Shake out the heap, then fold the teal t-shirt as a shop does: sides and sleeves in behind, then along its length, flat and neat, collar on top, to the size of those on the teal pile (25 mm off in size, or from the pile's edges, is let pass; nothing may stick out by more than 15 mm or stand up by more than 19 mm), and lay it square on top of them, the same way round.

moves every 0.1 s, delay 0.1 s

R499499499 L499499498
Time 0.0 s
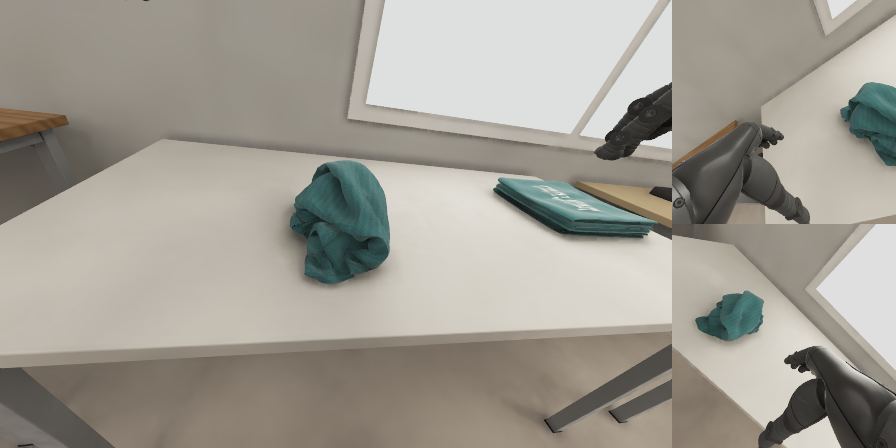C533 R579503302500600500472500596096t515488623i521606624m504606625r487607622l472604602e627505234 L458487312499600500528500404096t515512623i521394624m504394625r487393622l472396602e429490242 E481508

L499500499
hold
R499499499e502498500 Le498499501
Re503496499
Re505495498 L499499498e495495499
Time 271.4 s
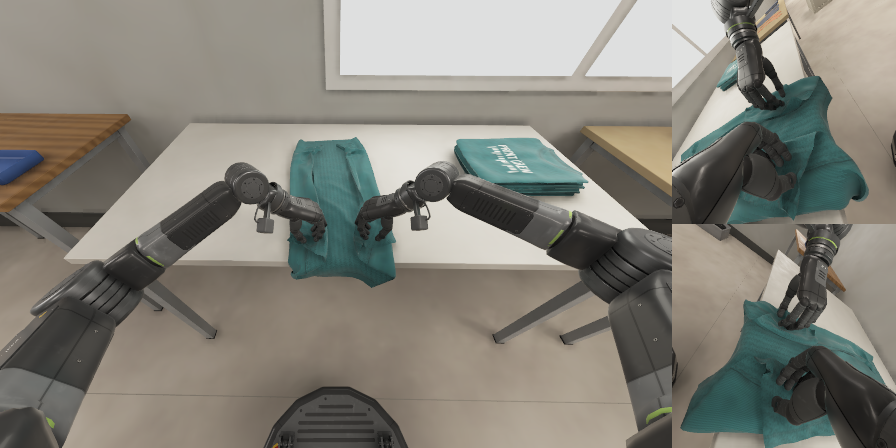C548 R525618352500600500405500532016t515531624i521562625m504563625r487563622l472565609e606569294 L484618350501600500404501470016t515469625i521438625m504438625r488437622l472435609e405587293 E500542

R499473502501503500500e501486503 L497472502500495500500
R496473509501504500500 L492473510501492500500
R492478517501505500500 L487480517502490500500
R490484524502506500500 L483486523502490500500
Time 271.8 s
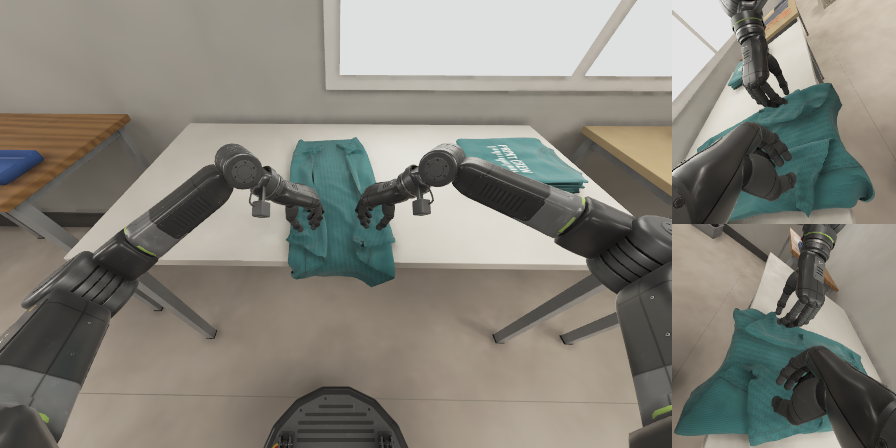C548 R524609354500600501407499536016t515531624i521562625m504563625r487563622l472565609e606564296 L482608352500600501407501463016t515469625i521438625m504438625r488437622l472435609e404583295 E500542

R490488527502505500500 L481490526502492500500
R490491528502504500500 L480492526501493500500
R489492527502504500500 L481494525501494500500e500491504
R489494528502504500500 L481495525501494500500e500491504
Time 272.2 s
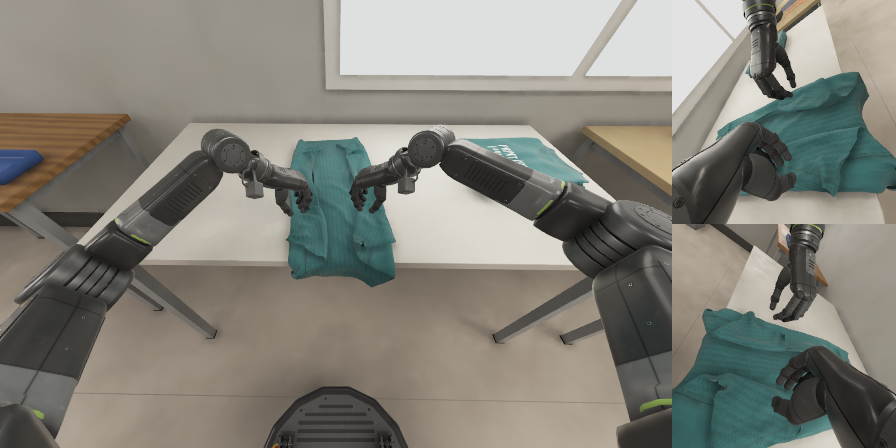C548 R520605365500600503409499542016t515531624i521562625m504563625r487563622l472565609e599562301 L474604363500600503412502453016t515469625i521438625m504438625r488437622l472435609e403580296 E500542

R489495528501504500500 L480496526502495500500
R489497528501503500500 L481497526502495500500
R489497527501503500500 L482498525501495500500
R492498522 L485498520501496500500
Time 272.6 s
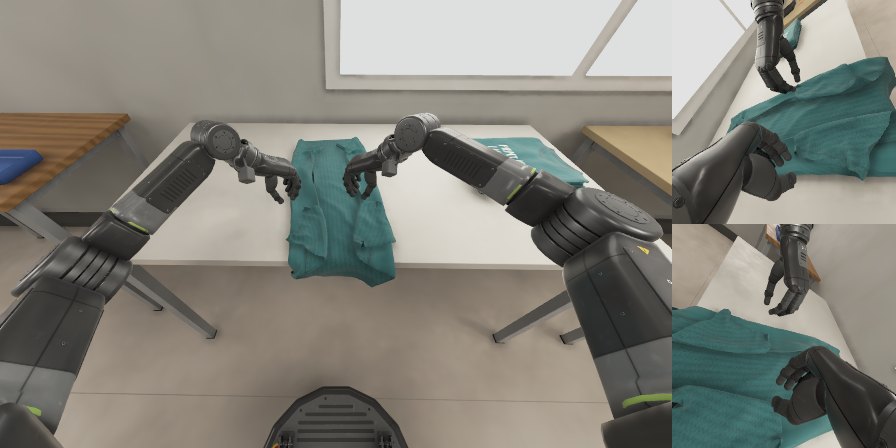C548 R516603377500600504411498546016t515531624i521562625m504563625r487563622l472565609e590561306 L467603373500600505416503447016t515469625i521438625m504438625r488437622l472435609e404577298 E500542

R494498516502502500500 L489498514501498500500
R497498508 L494498507501499500500
hold
R501499499
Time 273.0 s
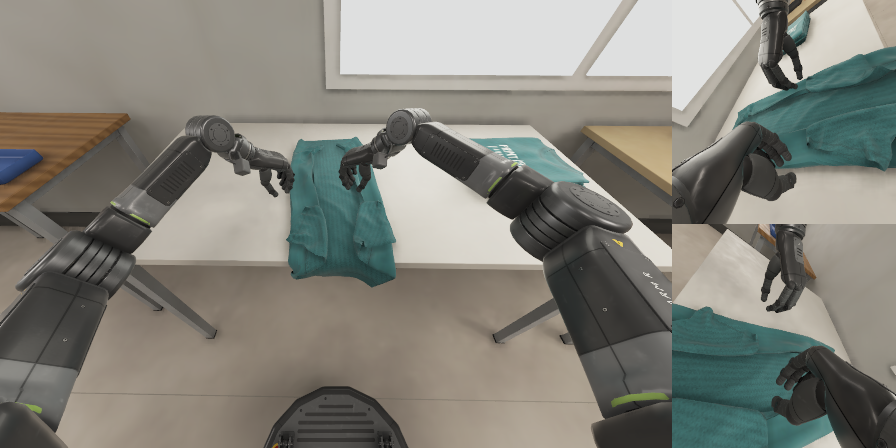C548 R514603383500600505412498548016t515531624i521562625m504563625r487563622l472565609e583561309 L463603379501600505417503444016t515469625i521438625m504438625r488437622l472435609e406576299 E500542

Re499497500 L501499499
hold
hold
hold
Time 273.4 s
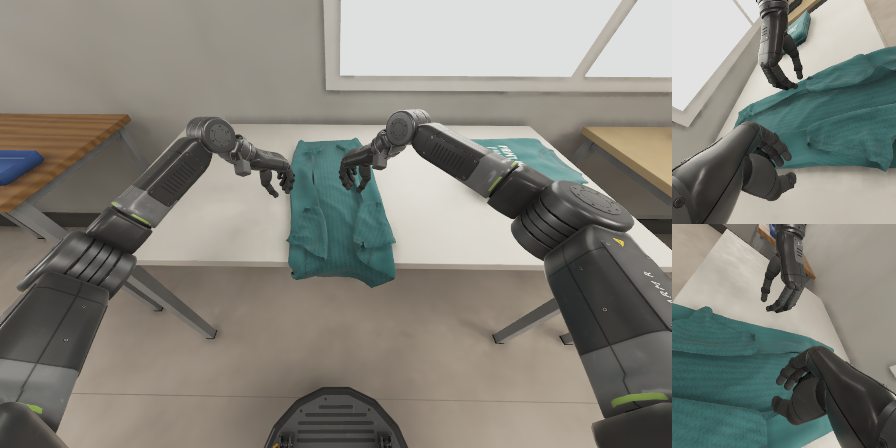C548 R514603383500600506412498548016t515531624i521562625m504563625r487563622l472565609e583560309 L463604379500600505417503444016t515469625i521438625m504438625r488437622l472435609e406576299 E500542

hold
hold
L501498499
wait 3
B502500500
B508500500
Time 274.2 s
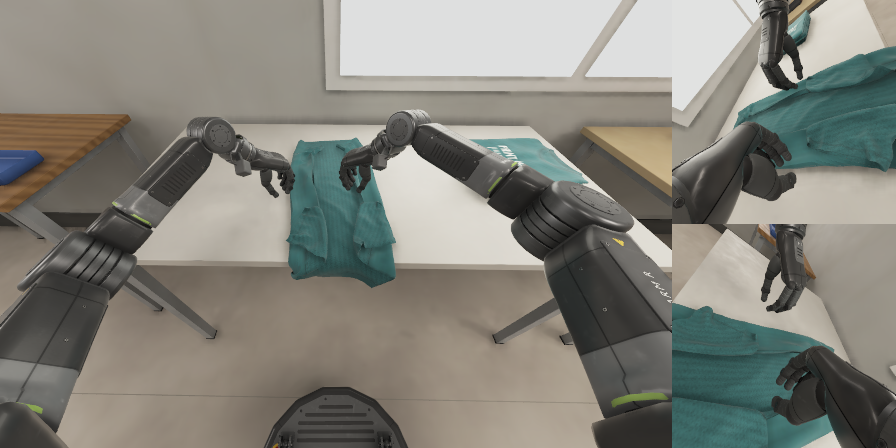C548 R514603383500600505412498548016t515531624i521562625m504563625r487563622l472565609e583560309 L463604379500600505417503444016t515469625i521438625m504438625r488437622l472435609e406576299 E500542

B516500500
B525500500
B533500500
B541500500
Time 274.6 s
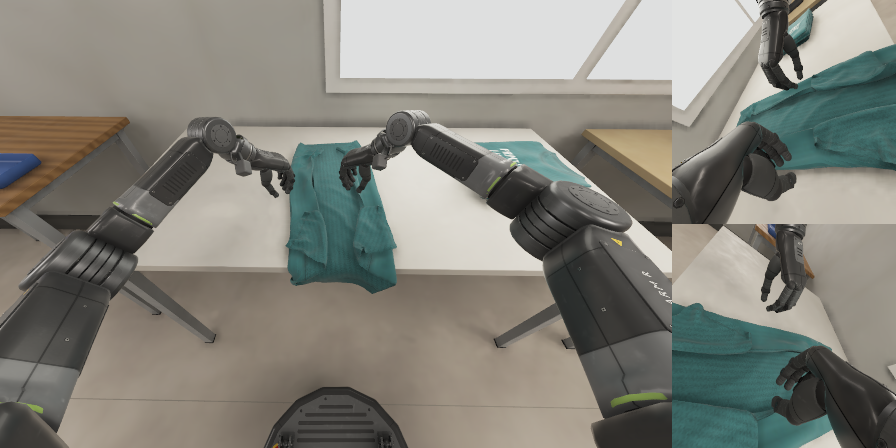C548 R514603384500600506412498548016t515531624i521562625m504563625r487563622l472565609e582561310 L463604380500600505417503444016t515469625i521438625m504438625r488437622l472435609e406576301 E500542

B547500499
B552500499
B554500500
B556500500
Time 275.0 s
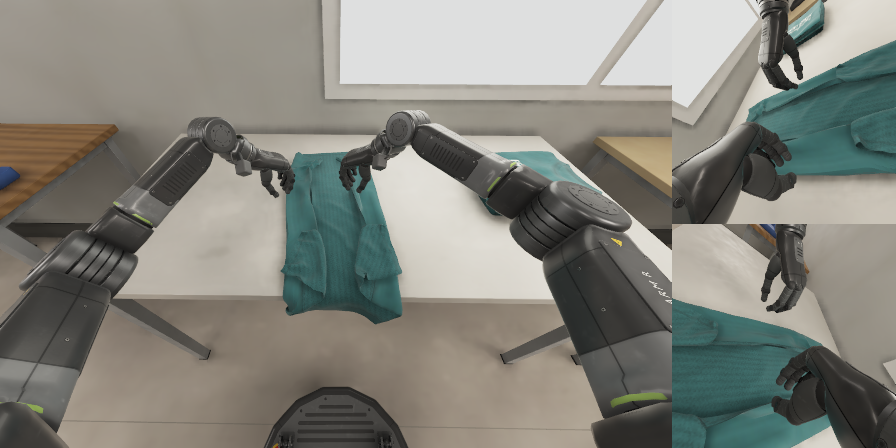C548 R514604384500600505412498548016t515531624i521562625m504563625r487563622l472565609e582560310 L463604380500600505417503444016t515469625i521438625m504438625r488437622l472435609e406576300 E500542

B557500500
B557500500
B555500500
B551500499
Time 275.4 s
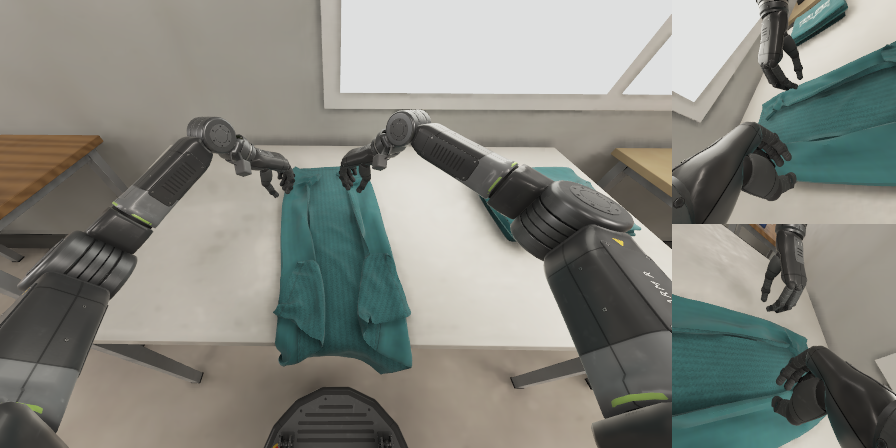C548 R514603383500600506412498548016t515531624i521562625m504563625r487563622l472565609e583560312 L463604379500600505417503444016t515469625i521438625m504438625r488437622l472435609e406576303 E500542

B546500499
B541500500
B534500500
B526500500
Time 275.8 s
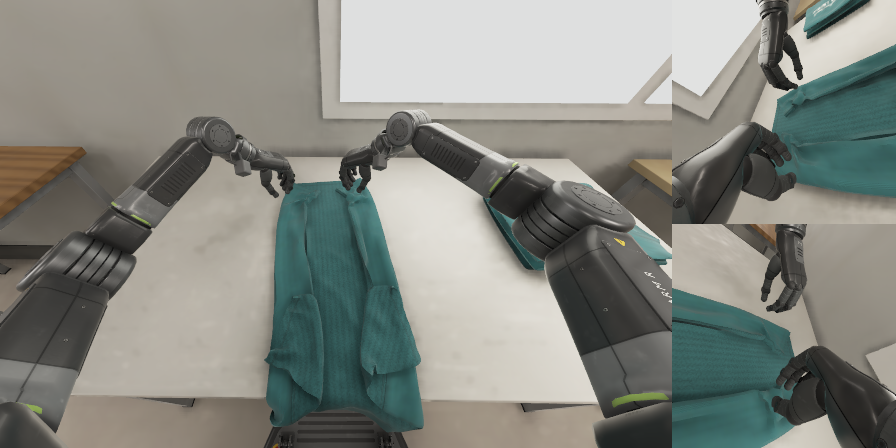C548 R514604382500600505412498548016t515531624i521562625m504563625r487563622l472565609e583560308 L463604378500600505417503444016t515469625i521438625m504438625r488437622l472435609e405576299 E500542

B517500500
B509500500
hold
hold
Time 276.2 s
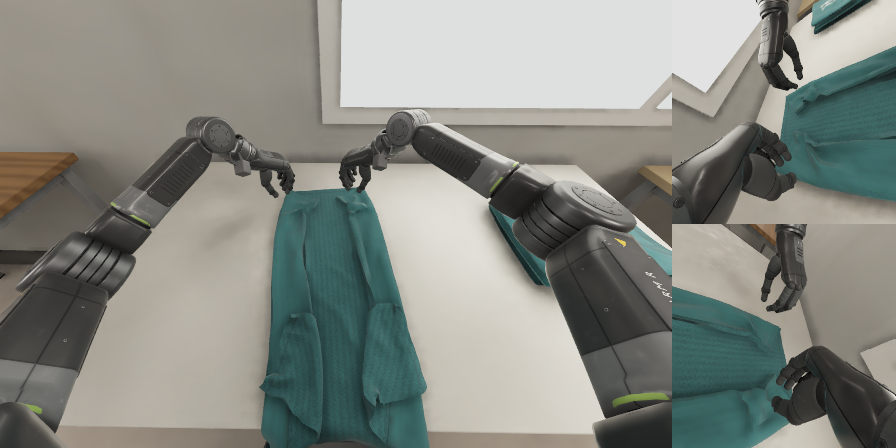C548 R514604382500600505412498548016t515531624i521562625m504563625r487563622l472565609e583560308 L463604378500600505417503444016t515469625i521438625m504438625r488437622l472435609e405576298 E500542

hold
hold
Rt500499500i500501500m500501500r500501500l500501500
R497501502500498500500t500494500i500507500m500506500r500506500l500507500
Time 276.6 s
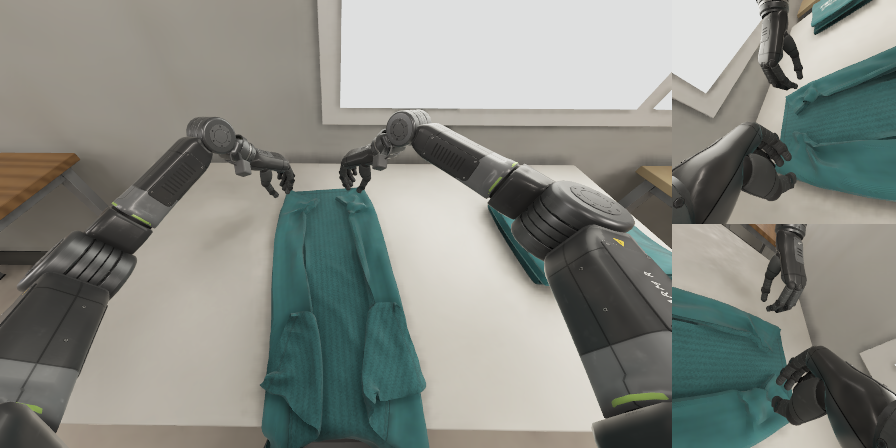C548 R514603383500600506412498548016t515531624i521562625m504563625r487563622l472565609e583560309 L463604379500600505417503444016t515469625i521438625m504438625r488437622l472435609e406576300 E500542

R493502504501495500500t500488500i500512500m500512500r500510500l500512500
R489505507502491499500r500510500 L500498498
R487508510502489499500
R485511511502487499500r500503500
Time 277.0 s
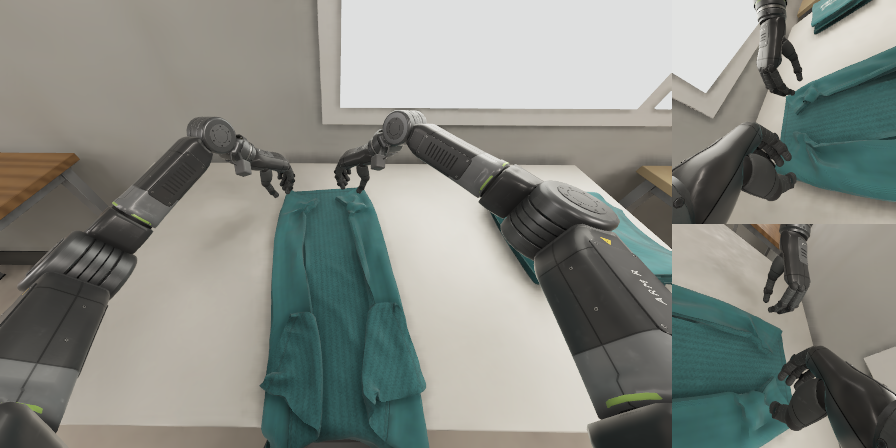C548 R512605385500600506410498543036t515522624i521572625m504573625r487572622l472575609e578561310 L463604379500600505417503444016t515469625i521438625m504438625r488437622l472435609e406576300 E500542

R486514510502487499500
R488516508502487499500
R491518506502487499500
R494520504
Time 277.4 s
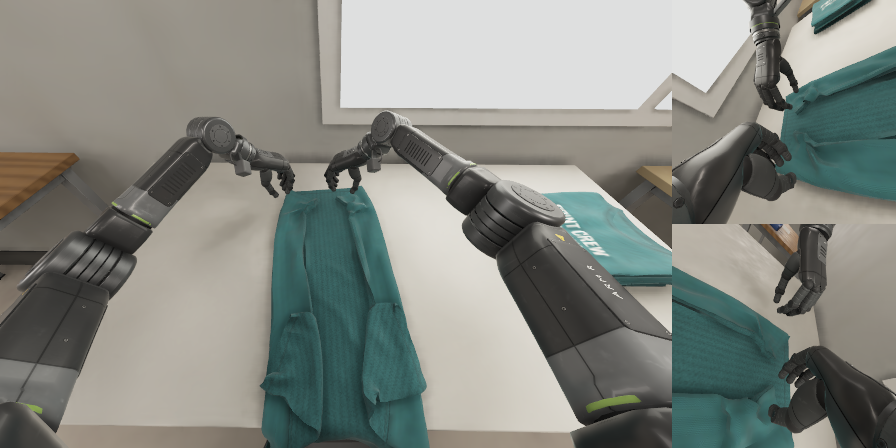C548 R507610389500600508404498528040t515519624i521574625m504575625r487575622l472577609e564563312 L463604379500600505417503444016t515469625i521438625m504438625r488437622l472435609e406576299 E500542

R496521502
R498517501501499500500
R499512500
hold
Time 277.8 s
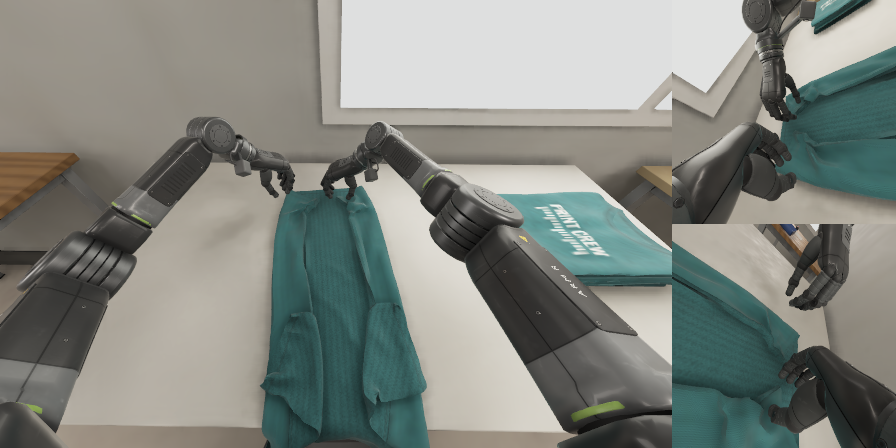C548 R504619391500600510402498518040t515519624i521574625m504575625r487575622l472577609e552564312 L463604379500600505417503444016t515469625i521438625m504438625r488437622l472435609e406576299 E500542

R501501498
hold
hold
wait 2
R501498496
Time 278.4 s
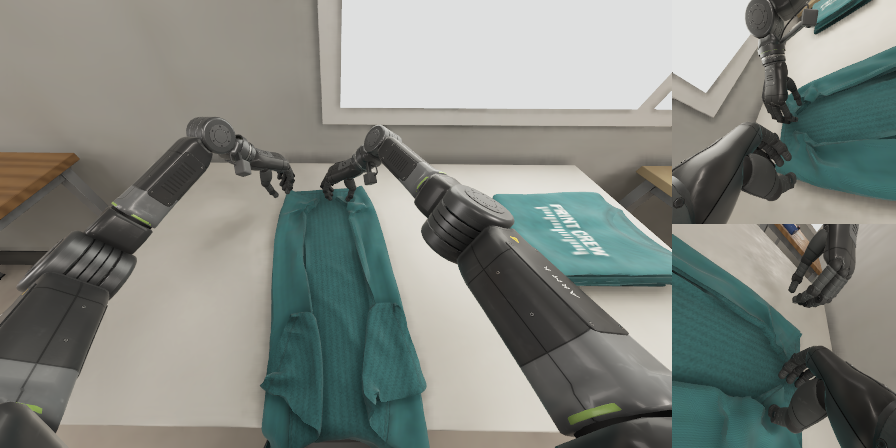C548 R504621392500599510402498518040t515519624i521574625m504575625r487575622l472577609e550564312 L463604379500600505417503444016t515469625i521438625m504438625r488437622l472435609e406576299 E500542

R502498496
hold
hold
hold
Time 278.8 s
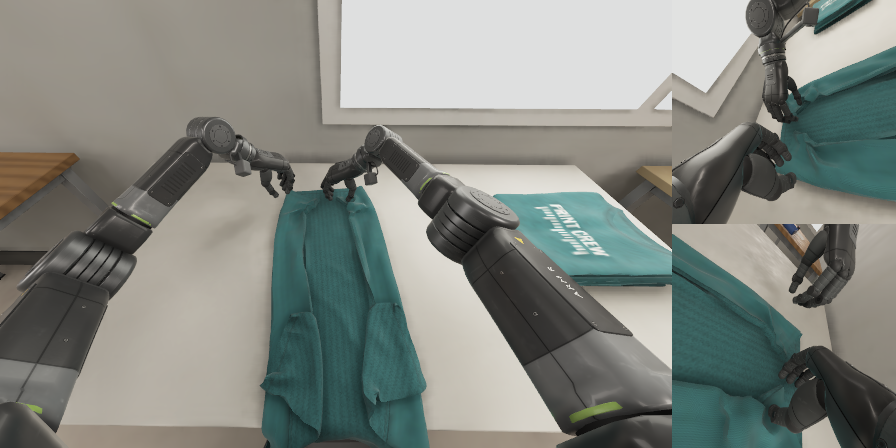C548 R504620391500599510402498518040t515519624i521574625m504575625r487575622l472577609e552565312 L463604379500600505417503444016t515469625i521438625m504438625r488437622l472435609e406576299 E500542

Rt500503500i500498500m500498500r500497500l500497500
Rt500506500i500495500m500496500r500495500l500494500
Rm500496500r500495500
Rt500505500i500495500m500496500r500495500l500495500
Rt500504500i500495500m500496500r500495500l500495500
Rt500504500i500495500m500496500r500495500l500495500
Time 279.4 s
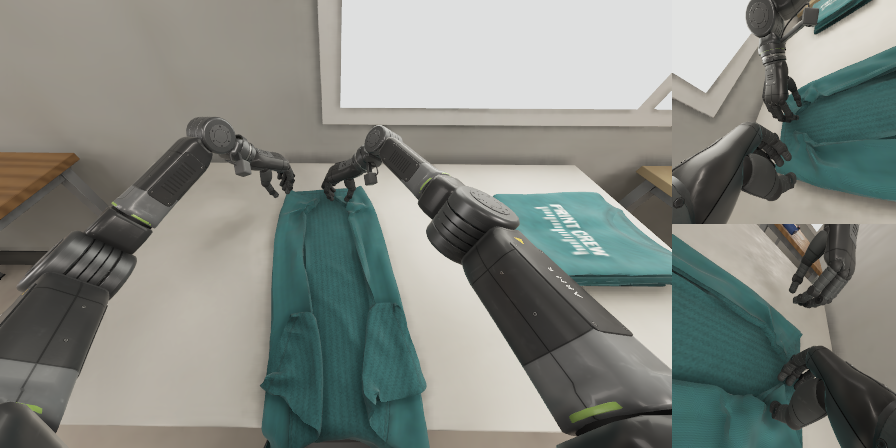C548 R504621391500599510402498518031t515524624i521569625m504571625r487570622l472571609e552565312 L463604379500600505417503444016t515469625i521438625m504438625r488437622l472435609e406576299 E500542

Rt500504500i500495500m500496500r500495500l500495500
Rt500504500i500495500m500496500r500495500l500495500
Rt500504500i500495500m500496500r500495500l500495500
Rt500504500i500495500m500496500r500495500l500495500
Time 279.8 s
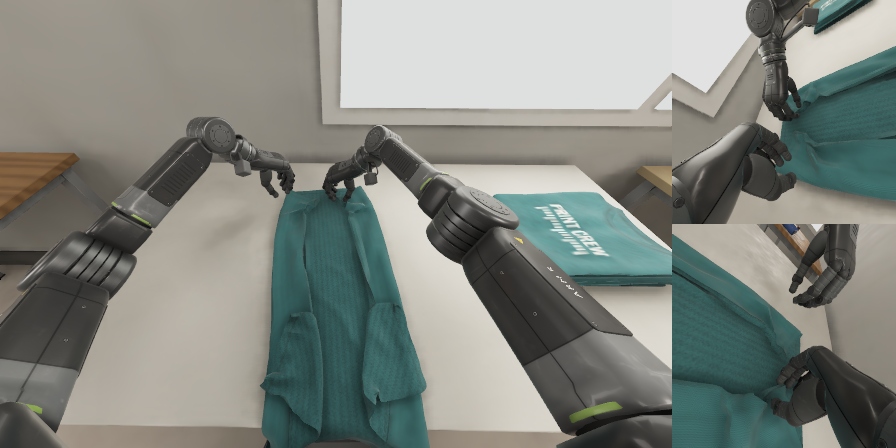C548 R504621391500599510402498518020t515529624i521563625m504565625r487563622l472564609e552565312 L463604379500600505417503444016t515469625i521438625m504438625r488437622l472435609e406576299 E500542

Rt500505500i500495500m500496500r500495500l500495500
Rt500505500i500495500m500496500r500495500l500495500
Rt500505500i500494500m500495500r500495500l501495500
Rt500505500i500494500m500495500r500494500l501495500
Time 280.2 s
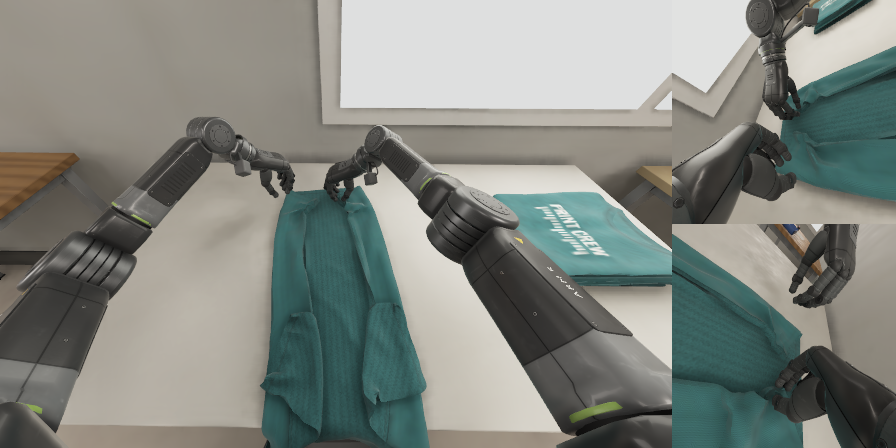C548 R504621391500599510402498518010t515534625i521557626m504560625r487557622l472558609e552565312 L463604379500600505417503444016t515469625i521438625m504438625r488437622l472435609e406576299 E500542

Rt500505499i500494499m500495500r500494500l500495500
Rt500506500i500494499m500495500r500494500l500495500
Ri500494498m500495500l500496500
Rt500507500m500495500
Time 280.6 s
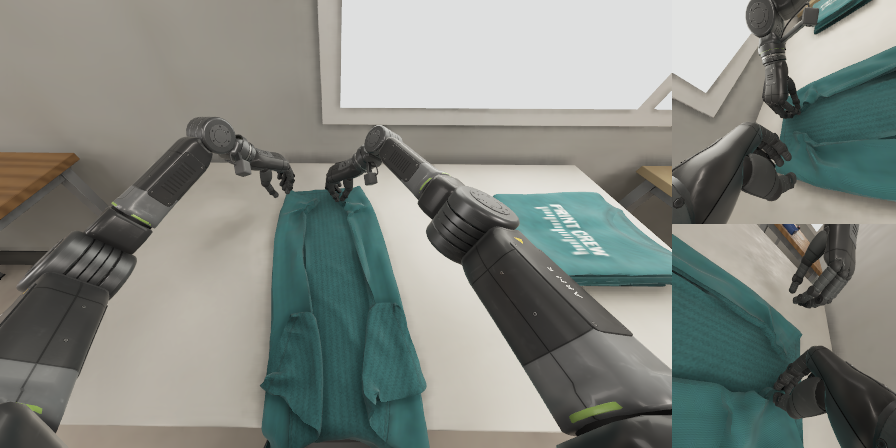C548 R504620391500599510402498518002t515537625i522552626m504555625r487550622l472552609e552565312 L463604379500600505417503444016t515469625i521438625m504438625r488437622l472435609e406576299 E500542

Rt500504499m500494500
Ri499499499m500494499r500499500l500499500
Rt501518493i498492497m501496497
Rt503531487i497486494m501494495
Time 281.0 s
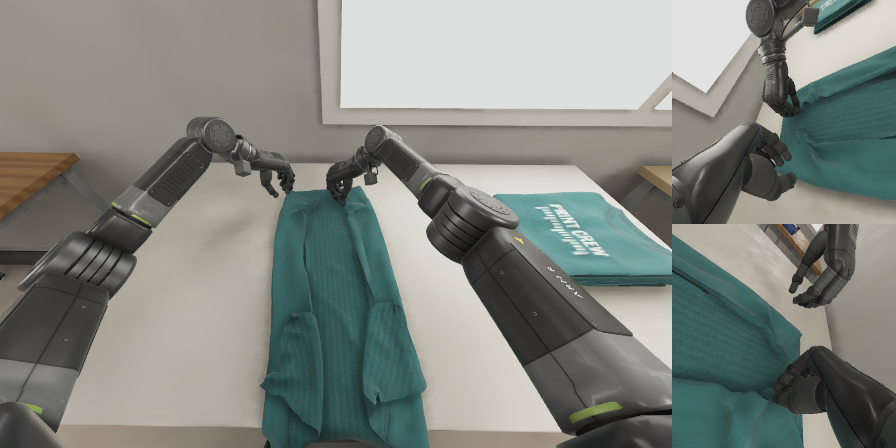C548 R504620391500599510402498518000t515537626i522551625m504550627r487547622l472549609e552565312 L463604379500600505417503444016t515469625i521438625m504438625r488437622l472435609e406576299 E500542

Rt505539480i497480491m501492494
Ri499479490
R500499498t506537481
Rm501492496
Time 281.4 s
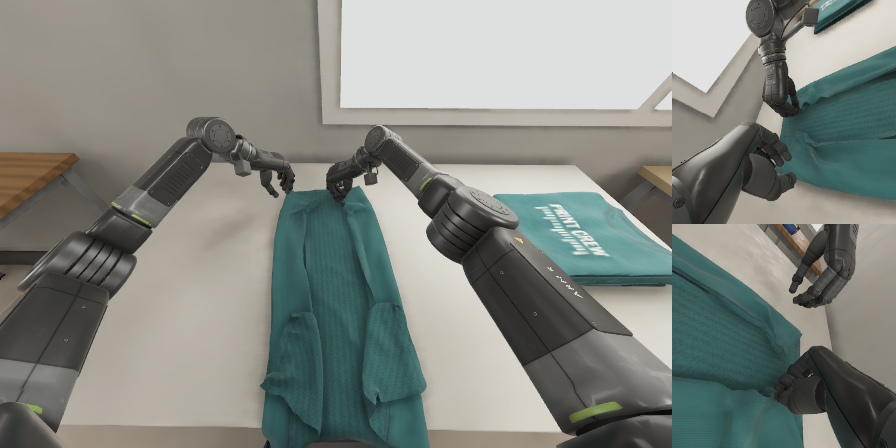C548 R504621391500599510402498518000t515542624i521553626m504549624r487547622l472549609e552565312 L463604379500600505417503444016t515469625i521438625m504438625r488437622l472435609e406576299 E500542

Rt504533483
hold
hold
hold
hold
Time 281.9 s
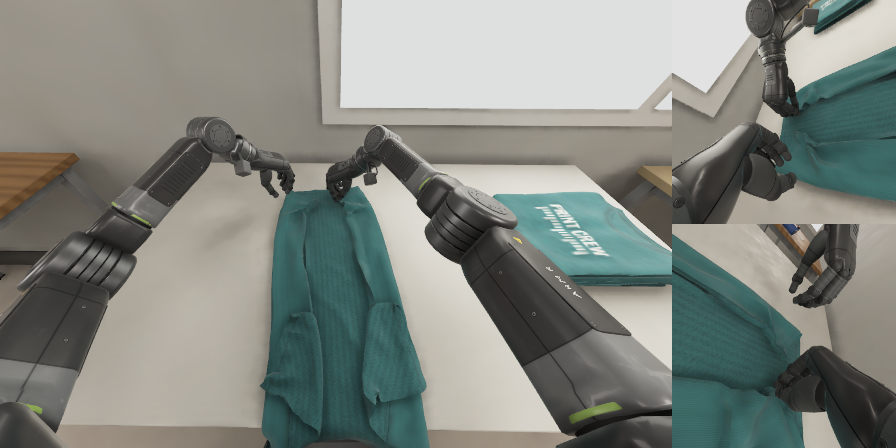C548 R504621391500599510402498518000t515546624i522554627m504548624r487547622l472549609e551565312 L463604379500600505417503444016t515469625i521438625m504438625r488437622l472435609e406576299 E500542

hold
hold
R500498498t504530483
hold
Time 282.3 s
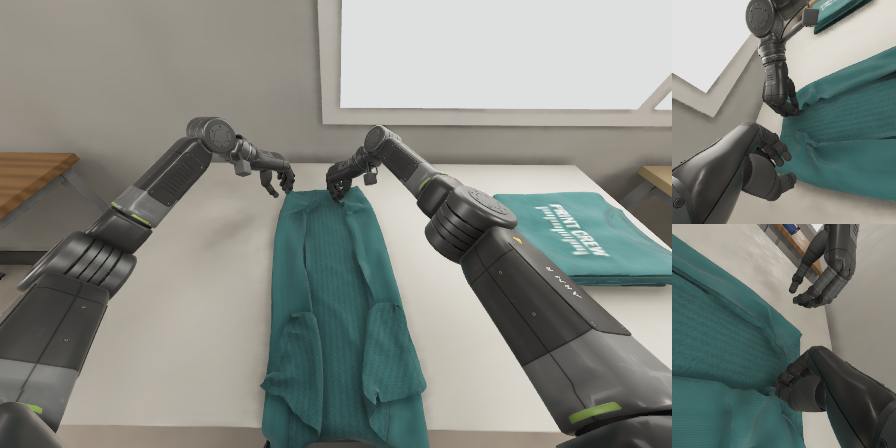C548 R504621391500599510402498518000t516547624i522555627m504546623r487547622l472549609e551565312 L463604379500600505417503444016t515469625i521438625m504438625r488437622l472435609e406576299 E500542

hold
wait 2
R501499497
hold
hold
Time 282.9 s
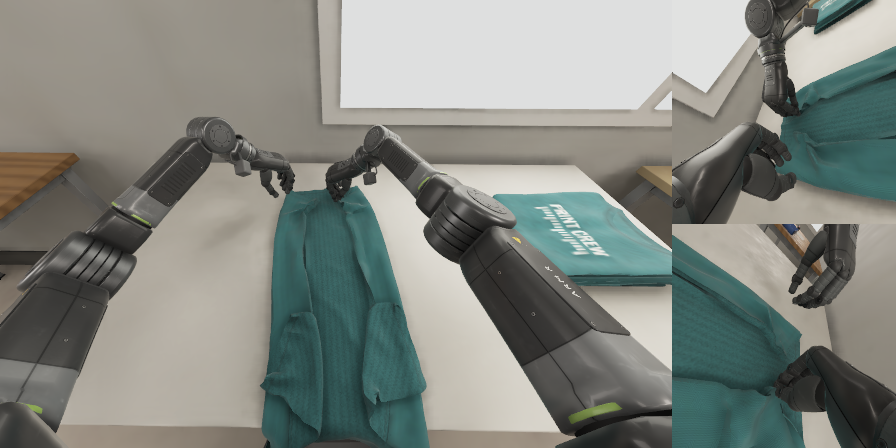C548 R503620391500599510402498518000t516547624i522555627m504546623r487547622l472549609e551565312 L463604379500600505417503444016t515469625i521438625m504438625r488437622l472435609e406576299 E500542

hold
R501497499500502500500
R501495499501504501500
R501493500501507501500
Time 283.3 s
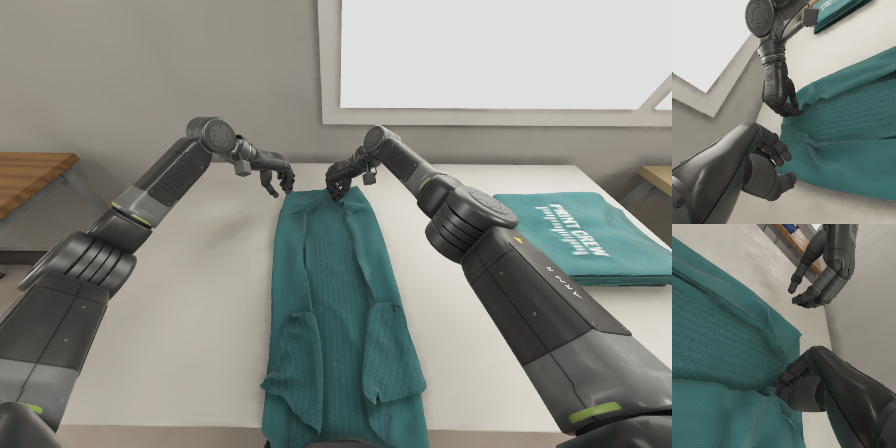C548 R503620392500599510402498519000t516547624i522555627m504546623r487547622l472549609e551565312 L463604379501600505417503444016t515469625i521438625m504438625r488437622l472435609e406576299 E500542

R502493501501509501500
R500493503502510502500
R500496504502510502500
R500498504502510502500
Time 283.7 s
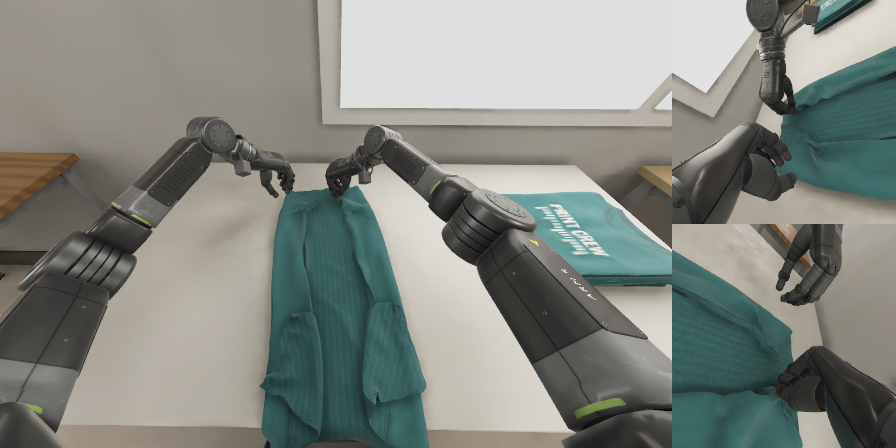C548 R503618393500599512405496531000t515547623i522555627m504545622r487547622l472549609e559566312 L463604379500600505417503444016t515469625i521438625m504438625r488437622l472435609e406576299 E500542

R500498505502511501500
R499498506502511502500e504497500
R498498507502511502500e501497501
R499498507502511502500e500498500
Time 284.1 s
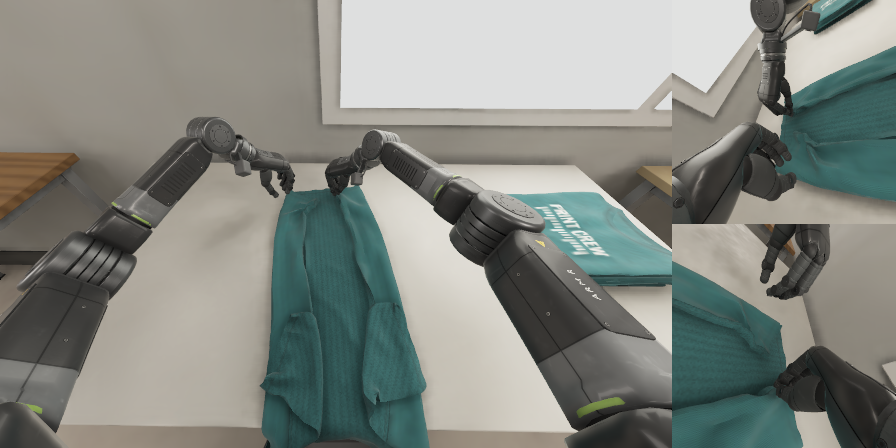C548 R503618396500599514411493545000t515548623i522555627m504545622r487547622l472549609e562567312 L463604379500600505417503444016t515469625i521438625m504438625r488437622l472435609e406576299 E500542

R499499507502511502500
R500498507503510502500
R499500506502510502500
R500501506502510501500
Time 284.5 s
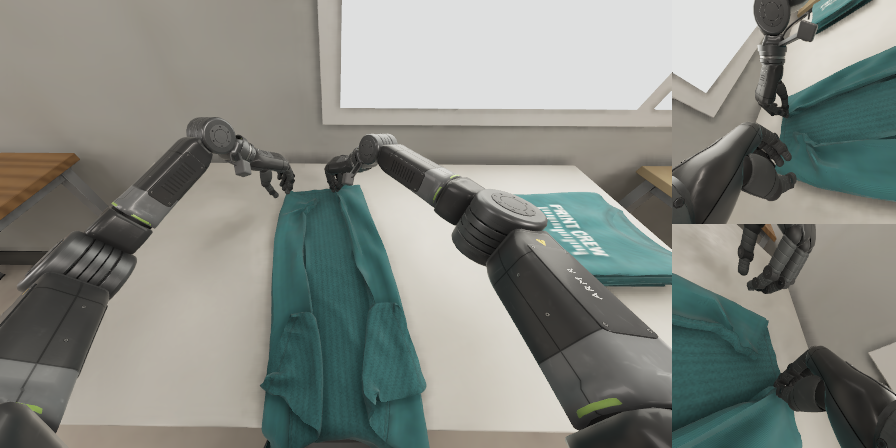C548 R502618399500599517417490556000t515548623i522555627m504545622r487547622l472549609e562566312 L463604379500600505417503444016t515469625i521438625m504438625r488437622l472435609e406576299 E500542

R501502506502509501500
R501502504502507501500
R501502502501505501500
hold
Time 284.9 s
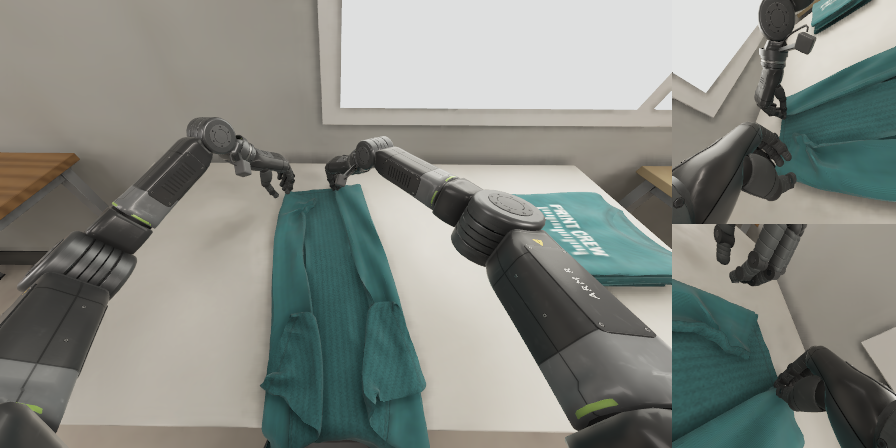C548 R502619402500598519425487566000t515548623i522555627m504545622r487547622l472549609e562566312 L463604379500600505417503444016t515469625i521438625m504438625r488437622l472435609e406576299 E500542

hold
R501499499
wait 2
R502499499
R504500500
R506500500
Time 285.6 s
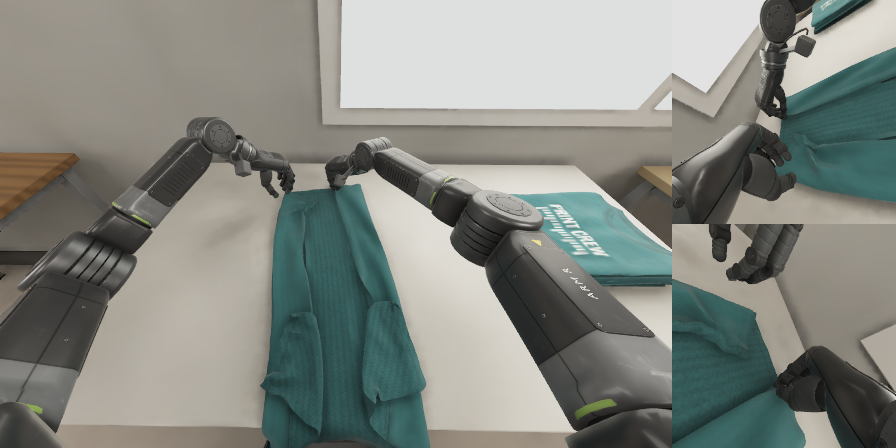C548 R502620402500598519426487566000t515548623i522555627m504545622r487547622l472549609e561567312 L463604379500600505417503444016t515469625i521438625m504438625r488437622l472435609e406576299 E500542

R507500501
R507500501
R507501501
R507501500
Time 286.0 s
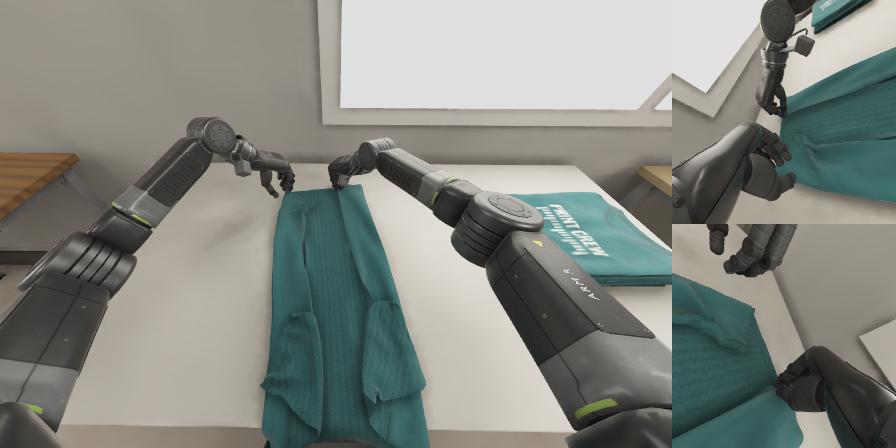C548 R505620403500598519426487566000t515548623i522555627m504545622r487547622l472549609e562567312 L463604379500600505417503444016t515469625i521438625m504438625r488437622l472435609e406576299 E500542

R506500500
hold
hold
hold
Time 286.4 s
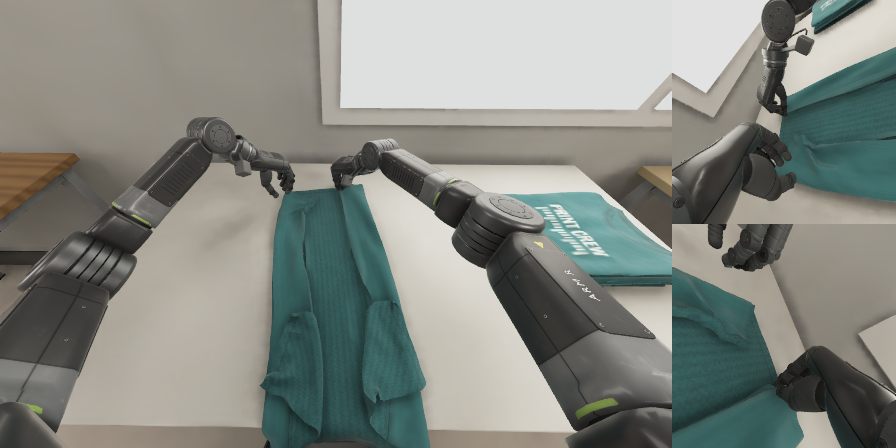C548 R506621404500598519426487566000t515548623i522555627m504545622r487547622l472549609e562568312 L463604379500600505417503444016t515469625i521438625m504438625r488437622l472435609e406576299 E500542

Rt504528484m500497498
Rt503517490i498484493m500503500r500505500l499505501
Rt501496499i499500498m499514503r500512500l499512501
Rt500481502i499511499m499516503r500519500l500518500
Rt500477502i498514499m499518503
Rt500476502i498512499m501515502r500510500l501506499
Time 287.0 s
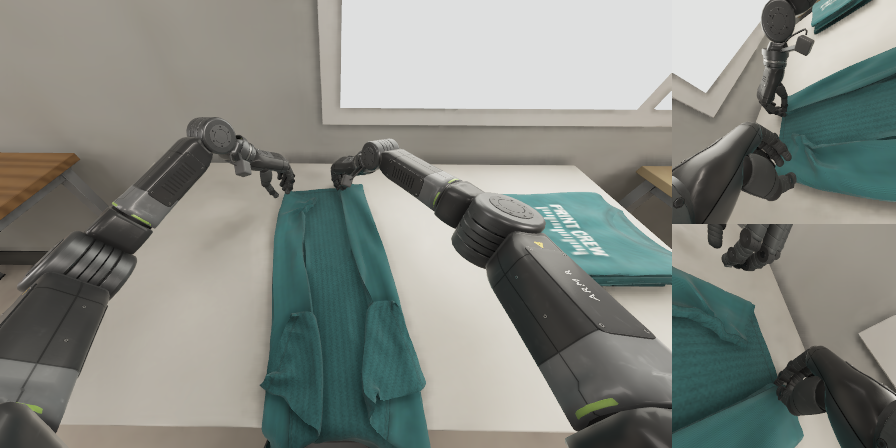C548 R506621404500598519426487566000t515547622i523557626m504551623r487554622l471556610e562568312 L463604379500600505417503444016t515469625i521438625m504438625r488437622l472435609e406576299 E500542

Ri499505499m501507500l501505500
Rt500490500i500499500
Rl500503500
Rt501497500
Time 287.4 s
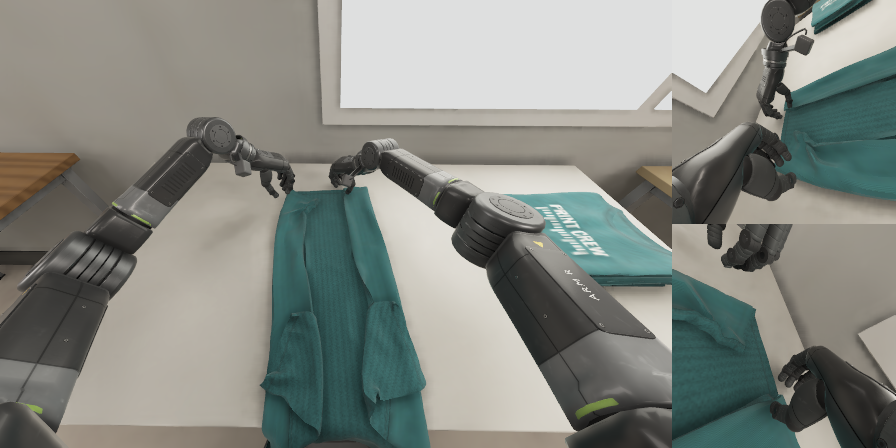C548 R506621404500598519426487566030t515523624i521569625m504568625r487568622l473569610e562567312 L463604379500600505417503444016t515469625i521438625m504438625r488437622l472435609e406576299 E500542

Rt501498501
Rt501499501
Rt501500501
Rt500501501
Rt500501501
Rt500502500
hold
Rt501502500
R501498499t501502500 L502499500t500505499i500495500m500494500r500494500l500495500
R501494499 L504500503500501500500t500511499i500489500m500489500r500491500l500489500
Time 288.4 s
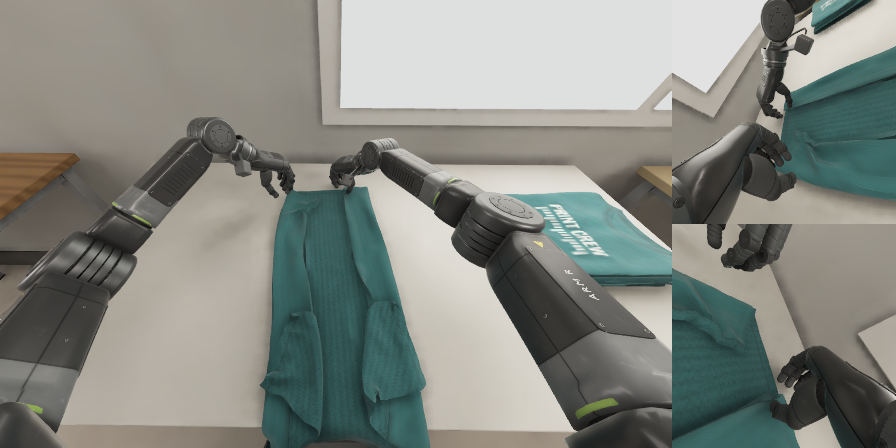C548 R507621404500598519426487567028t515525624i521567625m504567625r487568622l472570609e562567312 L463604379500600505417503444016t515469625i521438625m504438625r488437622l472435609e406576300 E500542

R501488499t501502500 L506501506501502500500t500511500i500489500m500489500r500491500l500489500
R502481498t500501500 L509503508502503501500r500493500
R506478498499501501500 L511504508502504501500
R509478497498502501500 L513504508501505501500
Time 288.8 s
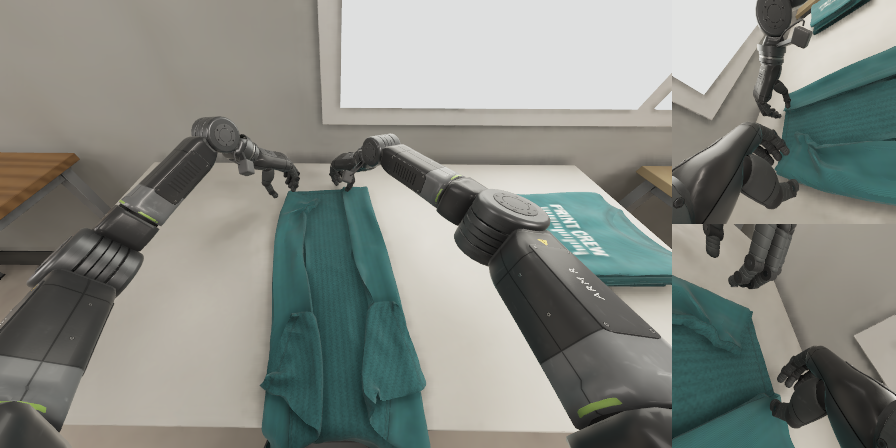C548 R507617404500598519426487566026t516527625i521567625m504567625r487568622l472570609e564566312 L465605381500600506416504446038t515480624i521426625m504427625r488428622l472424609e409576301 E500542

R512480495497503501500 L514505507501505500500
R513482494497503500500 L515505507501505500500
R516486493497503500500 L514505506502504501500
R517487492498503500500e518491498 L515504505502505501500
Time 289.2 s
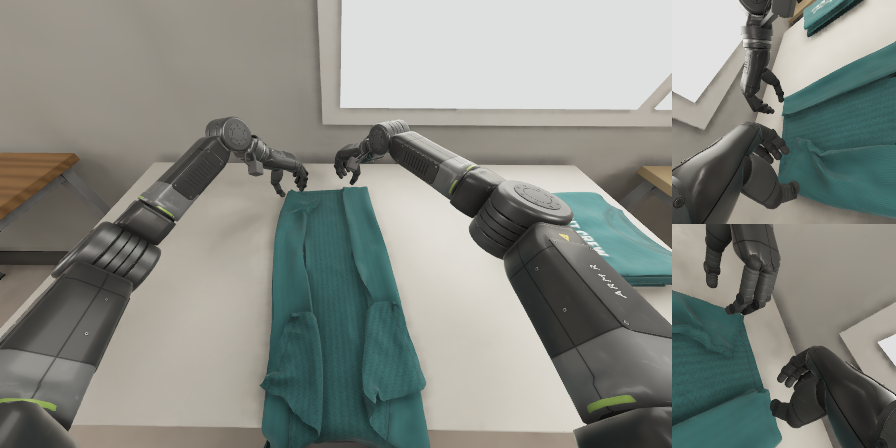C548 R511610402500599516429489569026t515527625i521567625m504567625r487568622l472570609e569562312 L470607385500600507412504452040t515481624i521426625m504426625r488426622l472423609e415575304 E500542

R519490491498503501500e521492497 L514505504501505501500
R519491490498502501500 L515505504501505500500
R520493490498502501500 L515505503501504500500
R520494490498502500500 L515505502501504500500
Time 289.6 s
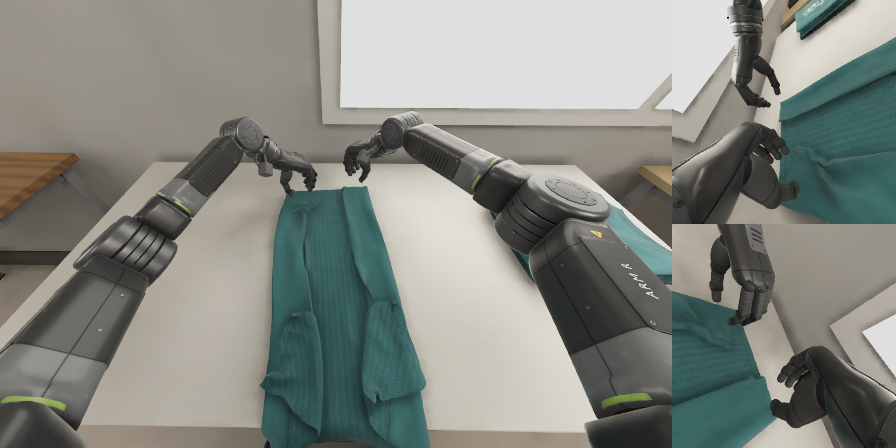C548 R518605399500599513432490572026t515527625i521567625m504567625r487568622l472570609e577559311 L476609387500600509409504458040t515481624i521426625m504426625r488426622l472423609e421575306 E500542

R518496491498502500500 L514505500501504501500
R513497493 L511503499501503501500
R508498495499501500500 L507501499501502500500
L503500499
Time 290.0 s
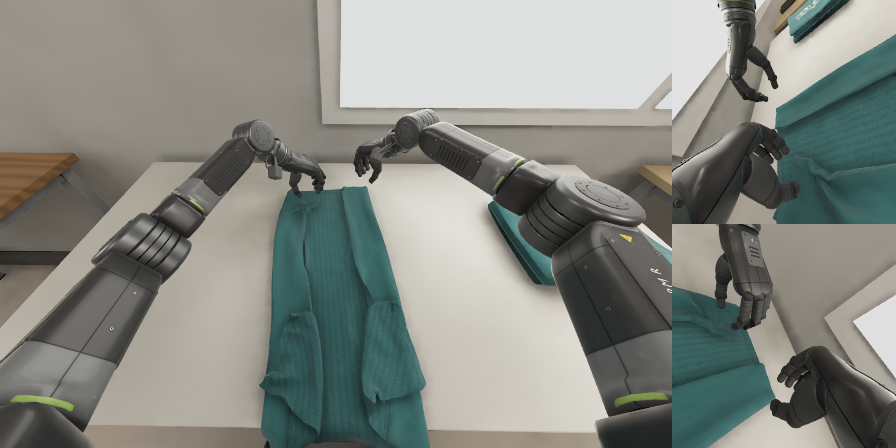C548 R524604396500599511433492574026t515527625i521567625m504567625r487568622l472570609e584558308 L481612388500600510407503463040t515481624i521426625m504426625r488426622l472423609e425575308 E500542

hold
R500499498
hold
hold
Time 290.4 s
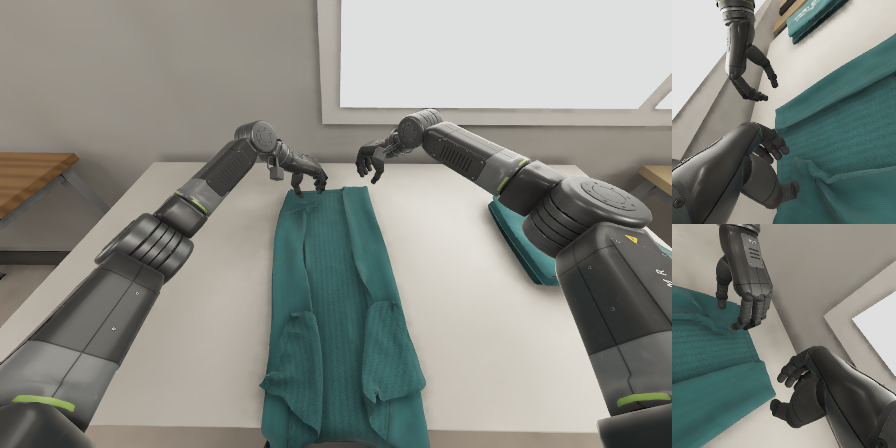C548 R526604395500599510434492575026t515527625i521567625m504567625r487568622l472570609e585558308 L482612388500599510407504464040t515481624i521426625m504426625r488426622l472423609e426575308 E500542

R500499499
hold
L499499499
hold
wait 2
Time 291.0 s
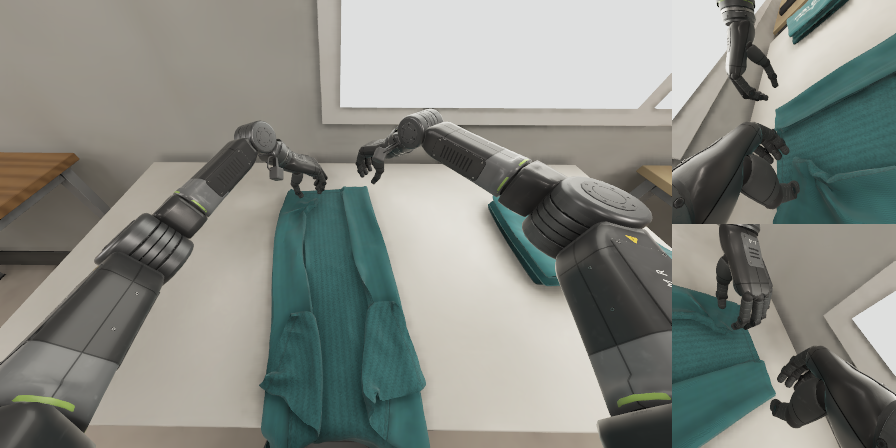C548 R526604396500599510434492575026t515527625i521567625m504567625r487568622l472570609e585558308 L482612388500599510407504464040t515481624i521426625m504426625r488426622l472423609e426575308 E500542

L502501499
L504504498
L507508498
L508511498
L506513498
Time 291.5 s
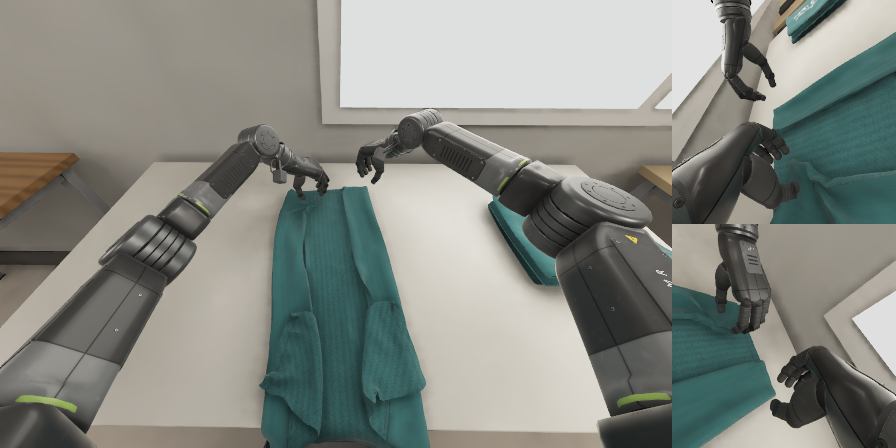C548 R526604396500599510434492575026t515527625i521567625m504567625r487568622l472570609e585558308 L484614388500599510407504464040t515481624i521426625m504426625r488426622l472423609e427576308 E500542

L504514498
L502512499
L501509499
hold
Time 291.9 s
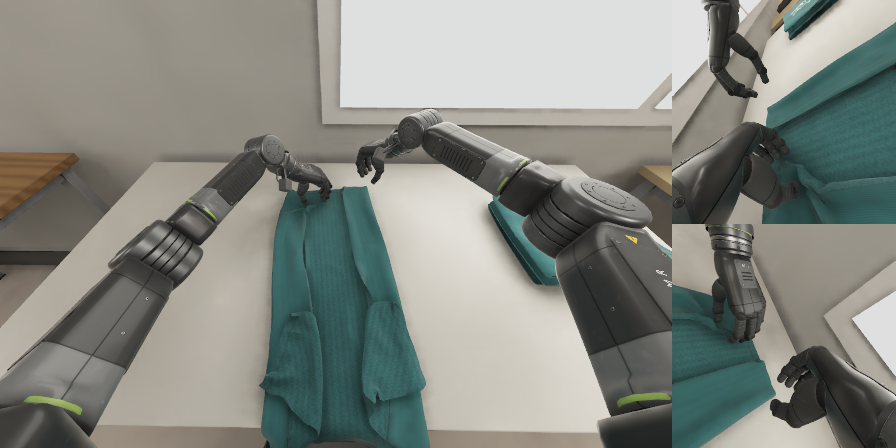C548 R526604396500599510434492575026t515527625i521567625m504567625r487568622l472570609e585558308 L485620388500599510407504464040t515481624i521426625m504426625r488426622l472423609e429579307 E500542

hold
hold
Lt500496500i500502500m500503500r500504500l500503500
Lt500494500i500504500m500505500r500506500l500505500
Ll500505500
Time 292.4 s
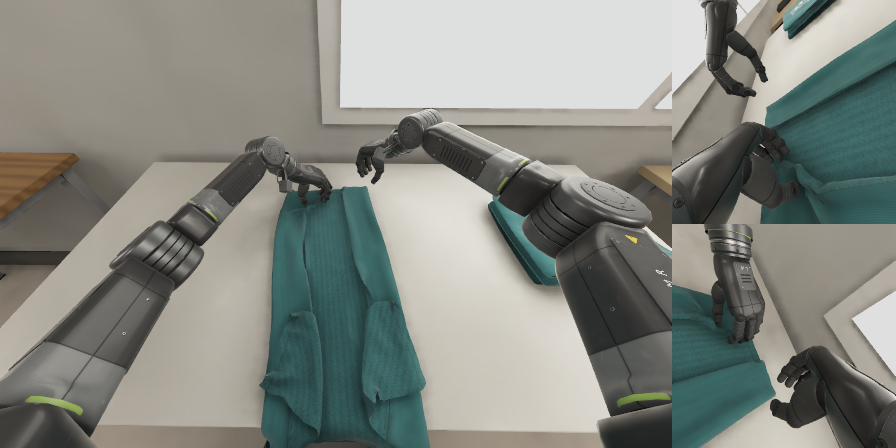C548 R526604396500599510434492575026t515527625i521567625m504567625r487568622l472570609e585558308 L485621388500599510407504464038t515480625i521427625m504427625r488428622l472425609e429579307 E500542

Lt501495500i500504500m500505500r500506500l500505500
Lt501495500i500504500m500505500r500506500l500505500
Lt500495500m500505500r500506500l500505500
Lt500495500i500504500m500505500r500506500l500505500
